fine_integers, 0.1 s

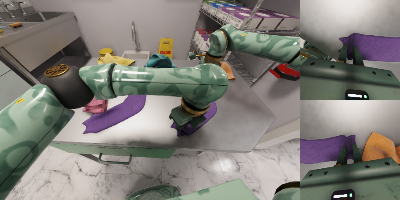R 573 -371 855, 1 0 -100, 97 -25 1, 17. L 355 -167 854, 0 0 -100, 28 -96 0, 16. Base. Head -12 50. Camera 217 -16 1205, 63 -13 -77, -21 -98 0
57301,-37130,85451,24764,19175,103,1679,35465,-16654,85423,-31091,-4404,-8,1629,0,0,0,-2094,8726

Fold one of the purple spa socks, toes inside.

57039,-37184,85084,24768,19178,97,1079,35552,-16987,85173,-31107,-4267,1,1129,2,3,1,-2094,8726
